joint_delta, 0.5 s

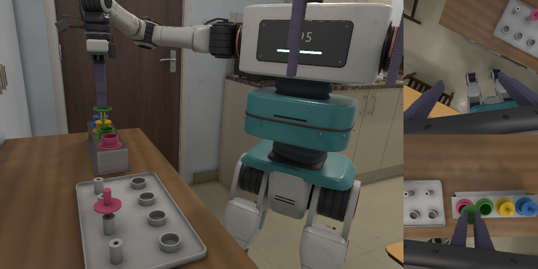R joints 90 96 -75 115 97 -103 64, 319 -469 187, 1 1 -100, -69 -73 -1, 13. L joints 128 33 -93 106 126 -98 75, 355 112 327, 0 0 -100, 0 -100 0, 128. Torso joints 342. Base. Camera 848 163 367, -82 -48 -32, -52 85 5

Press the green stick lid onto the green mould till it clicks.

R494578503503501500425494 L500500500500500500500500 B500500500
